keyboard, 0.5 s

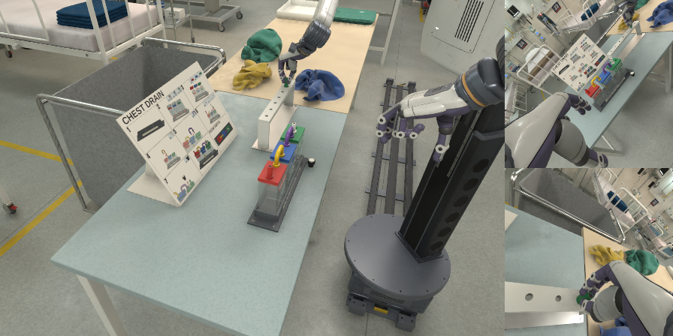R 136 572 1244, 0 100 0, -70 -1 72, 4, tips 15 37 124, 24 53 125, 6 58 125, -10 40 61, -20 39 55. L 298 366 519, 0 100 0, 77 0 -64, 81, tips 15 2 125, 24 -95 125, 6 -95 126, -10 -40 66, -21 -38 59. Camera 724, 0 63 77, 100 0 0

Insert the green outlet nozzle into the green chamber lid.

R> r10 x4 ring 0 0 -2 little 1 -2 2 L> x1
